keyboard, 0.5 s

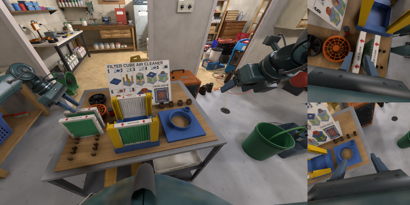R 292 221 328, -3 83 55, 100 -1 6, 70. L -383 365 382, 47 88 8, 19 -1 -98, 37. Base. Head -4 41. Camera 549, 0 66 75, 100 0 0

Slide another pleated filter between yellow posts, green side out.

L> d18 f45 w2 j1
